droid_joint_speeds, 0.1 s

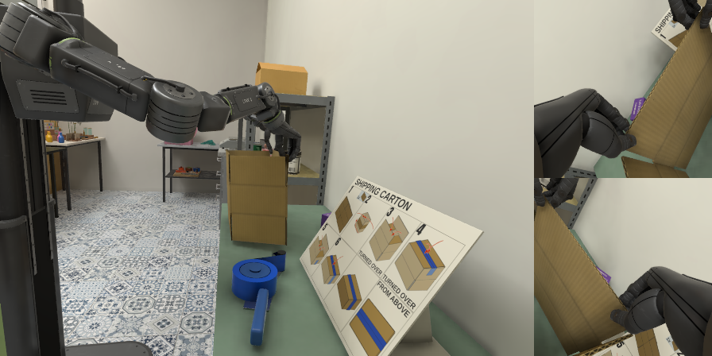R joints 63 22 -61 83 40 -67 34, 645 -43 1057, 9 3 -100, 94 34 10, 0, tips 15 33 103, 16 45 105, 4 41 104, -10 37 101, -23 40 92. L joints 63 38 -59 83 57 -58 15, 655 168 1055, 9 -5 -99, -91 41 -10, 0, tips 13 -29 104, 17 -42 105, 4 -38 103, -10 -36 101, -24 -40 92. Torso joints 832. Base. Camera 404 -885 1165, 21 96 -20, 98 -20 6

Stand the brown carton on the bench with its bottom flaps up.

[0.09, -0.29, 0.01, -0.76, 0.15, 0.30, -0.39, 1.00, -0.011, 0.000, 0.009, 0.000, 0.000, 0.000, 0.000, 0.000, 0.000, 0.000, 0.000, 0.000, 0.000, 0.000, 0.000, 0.11, -0.38, 0.01, -0.80, 0.17, 0.15, -0.47, 1.00, 0.000, 0.000, 0.000, 0.000, 0.000, 0.000, 0.000, 0.000, 0.000, 0.000, 0.000, 0.000, 0.000, 0.000, 0.000, 0.000, 0.000, 0.000, 0.00]
